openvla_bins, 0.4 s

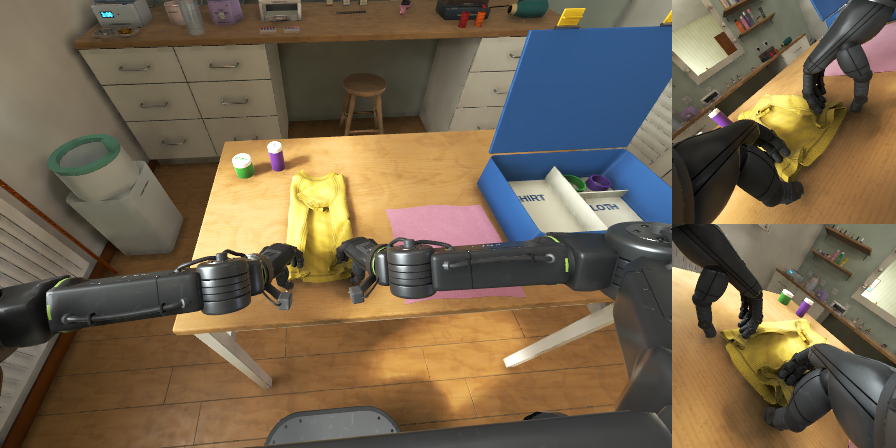R 25 95 590, -19 57 80, -42 -78 46, 38, tips 12 14 104, 18 65 105, 3 65 105, -11 66 102, -23 67 91. L -88 104 584, 18 55 81, -27 82 -50, 34, tips 13 -16 104, 18 -62 105, 3 -62 105, -11 -62 102, -23 -65 92. Base. Camera 541, 0 -62 -79

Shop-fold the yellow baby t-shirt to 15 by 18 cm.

128 129 129 128 129 129 123 128 128 129 128 128 128 128 128 128 128 128 128 128 128 128 128 129 129 128 128 128 107 128 128 128 128 128 128 128 128 128 128 128 128 128 128 128 128 128 128
